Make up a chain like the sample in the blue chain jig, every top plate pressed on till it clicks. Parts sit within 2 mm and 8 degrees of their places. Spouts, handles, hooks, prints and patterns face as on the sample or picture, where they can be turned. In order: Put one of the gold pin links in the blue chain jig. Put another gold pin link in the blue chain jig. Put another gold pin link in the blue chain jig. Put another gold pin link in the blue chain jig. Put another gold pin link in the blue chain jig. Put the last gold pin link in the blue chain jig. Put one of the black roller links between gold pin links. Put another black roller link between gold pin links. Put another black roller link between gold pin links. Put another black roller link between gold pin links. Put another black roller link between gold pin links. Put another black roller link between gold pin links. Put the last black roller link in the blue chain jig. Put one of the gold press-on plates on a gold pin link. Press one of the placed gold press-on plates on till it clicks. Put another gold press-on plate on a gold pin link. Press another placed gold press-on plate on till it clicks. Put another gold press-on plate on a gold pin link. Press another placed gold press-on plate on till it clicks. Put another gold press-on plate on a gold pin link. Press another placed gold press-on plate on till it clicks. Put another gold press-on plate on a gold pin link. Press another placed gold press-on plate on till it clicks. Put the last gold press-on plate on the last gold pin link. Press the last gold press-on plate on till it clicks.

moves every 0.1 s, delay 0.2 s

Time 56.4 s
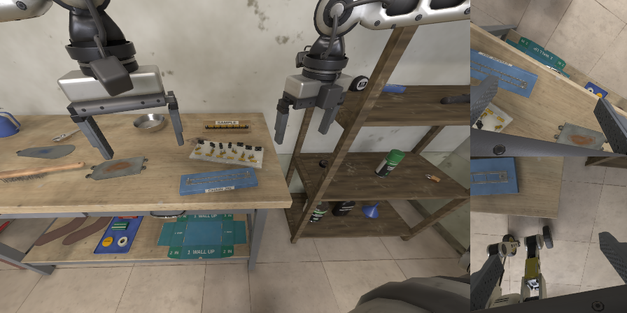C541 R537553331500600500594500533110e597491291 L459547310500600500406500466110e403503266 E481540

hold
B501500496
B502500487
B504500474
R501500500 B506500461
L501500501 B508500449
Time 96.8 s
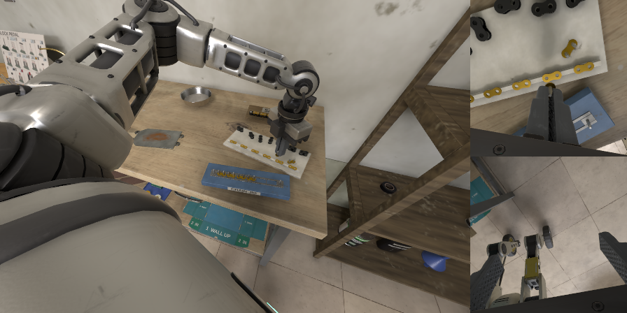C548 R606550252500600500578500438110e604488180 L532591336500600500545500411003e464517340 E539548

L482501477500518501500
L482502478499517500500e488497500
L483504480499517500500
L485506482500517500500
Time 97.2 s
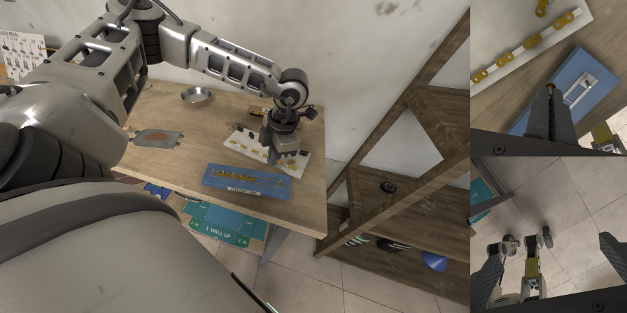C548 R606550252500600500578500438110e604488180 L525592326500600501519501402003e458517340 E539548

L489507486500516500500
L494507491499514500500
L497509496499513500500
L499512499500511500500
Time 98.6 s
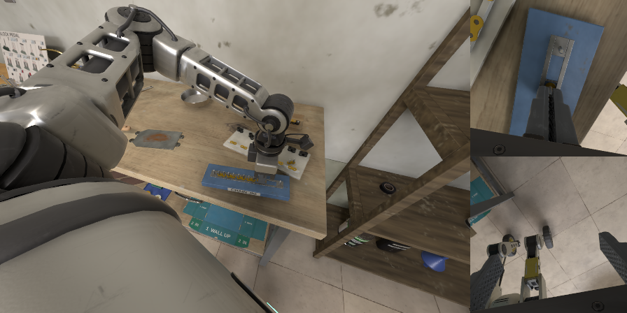C548 R606551252500600500578500438110e604488180 L518600318500600500481500402003e454521341 E539548

L500502500
hold
hold
L500501500500500500513
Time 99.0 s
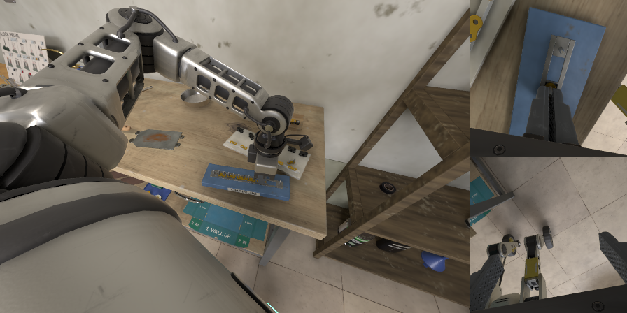C548 R606551252500600500578500438110e604488180 L518601318500600500481500402003e454521341 E539548

hold
hold
hold
L500498500
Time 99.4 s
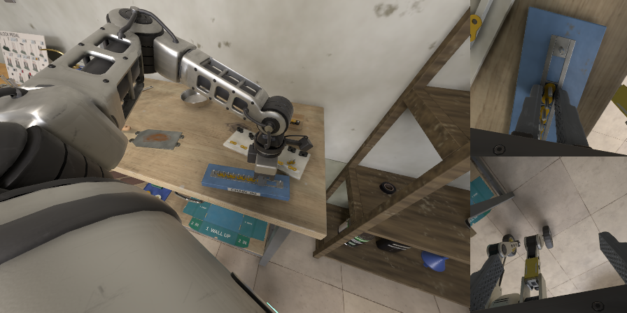C548 R606551252500600500578500438110e604488180 L518601318500600500481500402016e454521341 E539548

L500491500
L501485501
L505487504500497500500
L510491508500493500500
L520494515500491500500
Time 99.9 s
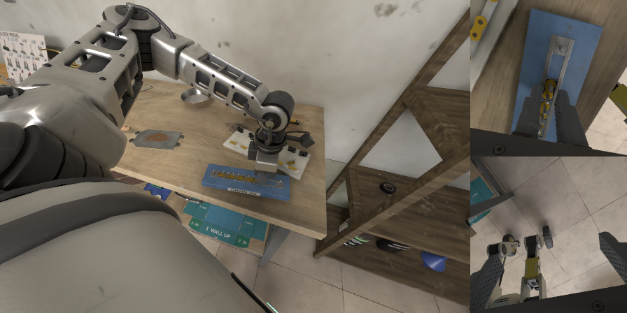C548 R606551252500600500578500438110e604488180 L519597319500600500481500402016e454520341 E539548

L529497521500491500500e524497499
L534501525500491500500
L537503528501491500500
L535507527500490500500
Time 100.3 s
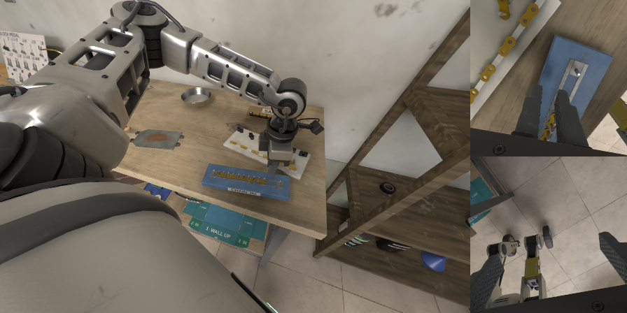C548 R606551252500600500578500438110e604488180 L527594325500600500493500400016e460518341 E539548

L531509524500490500500
L523508517501491500500
L514506510501493500500
L506503505500496499500
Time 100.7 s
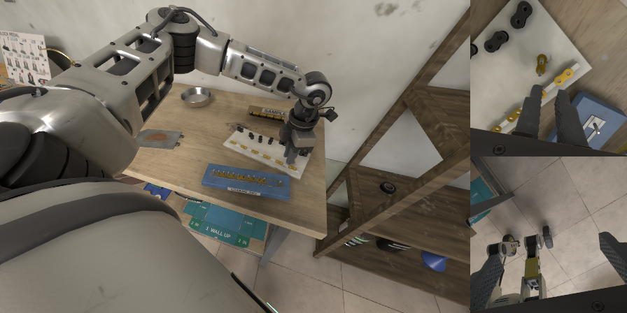C548 R606551252500600500578500438110e604488180 L542597336499600500508500400016e473521339 E539548

hold
L500500501
hold
L500501500
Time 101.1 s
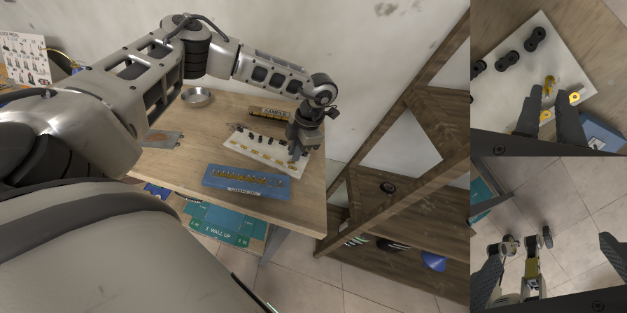C548 R606551252500600500578500438110e604488180 L546598339500600500515500401016e477523339 E539548

L500507500
L500512500
L501512500
L500509500
hold
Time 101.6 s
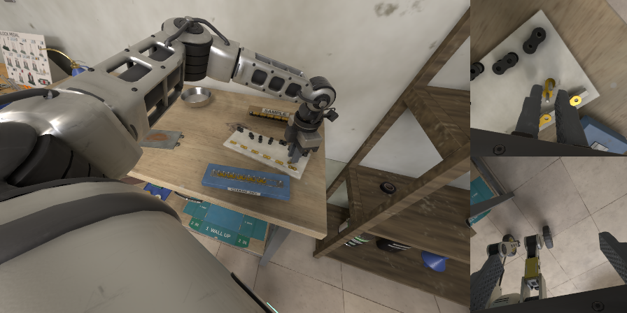C548 R606551252500600500578500438110e604488180 L546601339500600500514500401016e477524339 E539548

L500501500
L500500500500500500484
hold
hold
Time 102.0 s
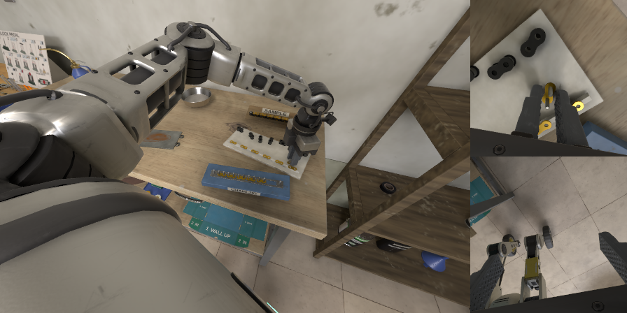C548 R606551252500600500578500438110e604488180 L546603339500600500514500401016e477525339 E539548

hold
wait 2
L500491500
L499483499500501500500
L495479495500504500500
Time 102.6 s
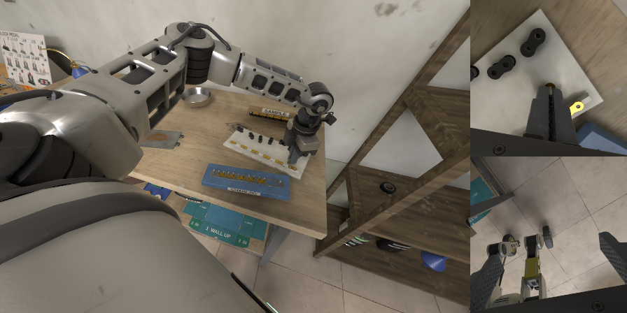C548 R606551252500600500578500438110e604488180 L546603339500600500514500401003e477525339 E539548

L489481488500508500500
L479485477500511500500e482484502
L470490467500512501500e475487503
L466497463500512501500e475493503
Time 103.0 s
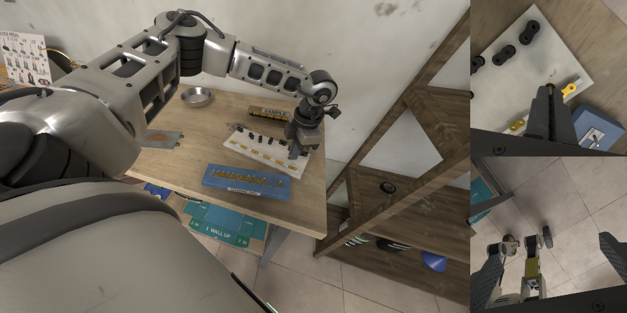C548 R606551252500600500578500438110e604488180 L544596338500600500510500400003e474521339 E539548

L468503464500512500500e479497502
L476506472499511500500e486500501
L485507483499509501500
L493510493500506501500
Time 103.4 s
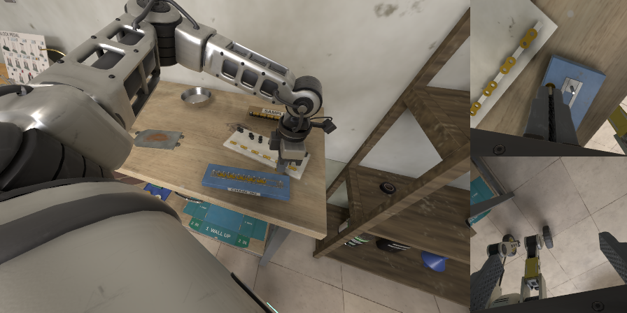C548 R606551252500600500578500438110e604488180 L530594322500600501489501401003e464517340 E539548

L498512498500502500500
L500510499
L501506500
hold
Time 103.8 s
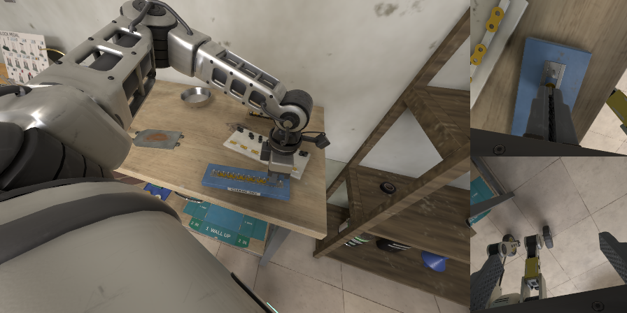C548 R606551252500600500578500438110e604488180 L526598317500600500480500402003e462519341 E539548

hold
hold
L500501500
L500502500
L500502500
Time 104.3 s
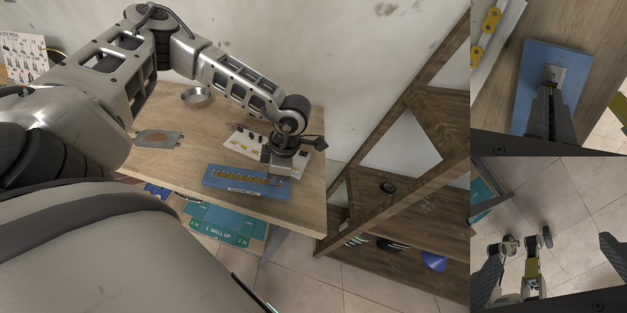C548 R606551252500600500578500438110e604488180 L526599317500600500480500402003e462520341 E539548

L500502500
L500502500
L500502500
hold
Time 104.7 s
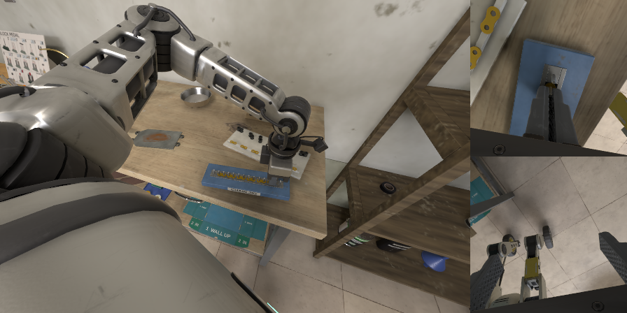C548 R606551252500600500578500438110e604488180 L526600317500600500481500402003e463520341 E539548

hold
L500501500500500500513
hold
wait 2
L500495500
